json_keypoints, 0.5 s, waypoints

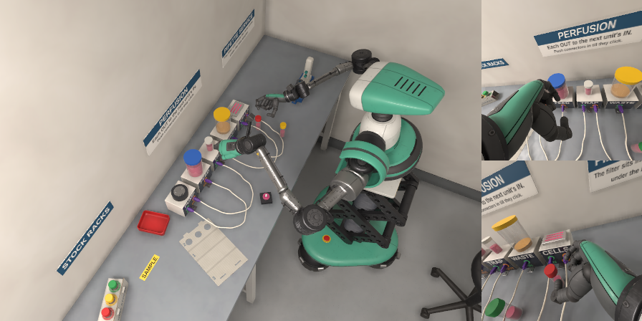R 576 -25 90, 19 79 -58, 97 -24 0, 29, tips 16 17 107, 16 77 107, 6 43 74, -10 40 66, -22 39 59. L 548 336 260, 16 -33 -93, -91 -42 0, 22, tips 16 -21 106, 17 -73 108, 7 -43 74, -10 -41 66, -22 -39 60. Base. Camera 38 1123 1594, 28 -48 -83, -88 -47 -3
{"right": {"points": [553.1, -119.5, 159.6, 552.5, -19.0, 89.7, 599.8, -30.6, 89.5], "thumb": [16.3, 16.7, 106.8], "index": [16.1, 77.4, 107.4], "middle": [6.0, 43.4, 74.1], "ring": [-9.8, 40.3, 65.8], "little": [-21.6, 39.4, 59.3]}, "left": {"points": [528.8, 375.6, 371.6, 528.6, 326.8, 260.0, 566.7, 344.5, 260.1], "thumb": [16.2, -20.9, 106.2], "index": [16.5, -72.6, 107.6], "middle": [6.6, -43.3, 73.9], "ring": [-9.8, -40.5, 66.3], "little": [-21.6, -39.1, 59.5]}, "base": [0.0, 0.0, 0.000]}

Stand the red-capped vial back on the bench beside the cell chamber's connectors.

{"right": {"points": [553.6, -122.9, 256.9, 546.4, -45.7, 162.1, 593.9, -57.0, 161.9], "thumb": [16.4, 16.7, 106.8], "index": [15.8, 77.6, 107.4], "middle": [6.0, 43.3, 73.4], "ring": [-9.8, 40.5, 65.8], "little": [-21.4, 39.4, 59.3]}, "left": {"points": [528.9, 376.0, 371.3, 528.6, 327.3, 259.7, 566.8, 345.0, 259.8], "index": [16.3, -72.2, 107.5], "middle": [6.6, -43.3, 74.0], "ring": [-9.8, -40.6, 65.5], "little": [-21.2, -39.6, 59.1]}}
